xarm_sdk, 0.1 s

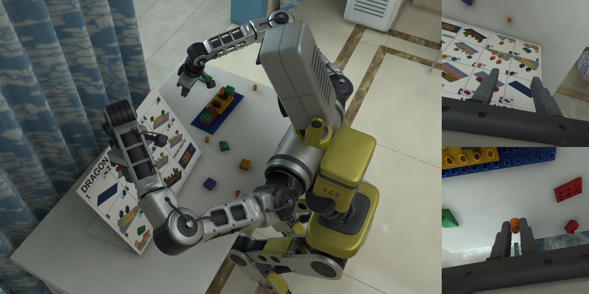R 562 -167 73, 29 2 -96, -4 100 0, 15. L 400 320 300, -1 0 -100, -13 99 0, 53. Base. Camera -128 811 1274, 30 -54 -79, -88 -48 0
right.set_servo_cartesian([561.6, -166.7, 73.4, 179.7, 17.0, -177.9])
right.set_gripper_position(112)
left.set_servo_cartesian([399.9, 320.2, 300.3, 180.0, -0.4, -172.5])
left.set_gripper_position(409)
base.move(0.0, 0.0, 0.0)

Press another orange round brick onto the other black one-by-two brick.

right.set_servo_cartesian([506.3, -179.0, 84.8, 179.9, 16.2, -180.6])
right.set_gripper_position(0)
left.set_servo_cartesian([399.9, 320.1, 300.9, 179.9, -0.3, -172.6])
base.move(-0.1, 0.1, 0.0)
